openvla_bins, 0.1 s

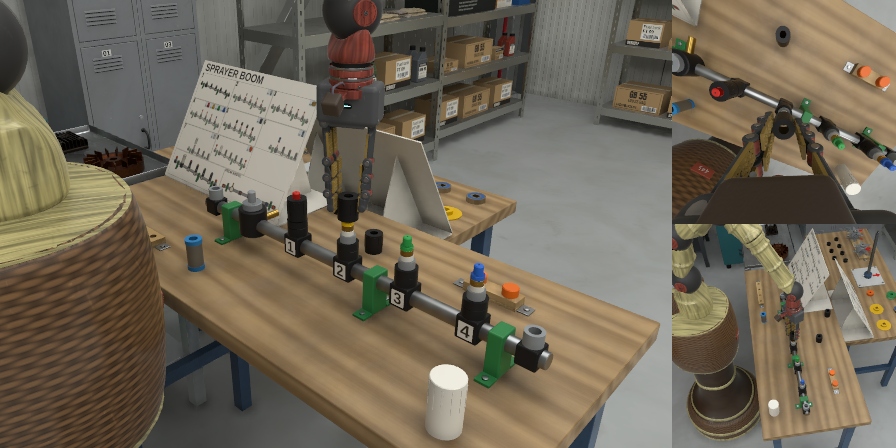R 20 -43 957, -1 90 43, 96 13 -26, 32. Base. Camera 558, 0 -90 -43

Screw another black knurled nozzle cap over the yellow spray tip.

128 132 129 128 103 115 0 128 128 128
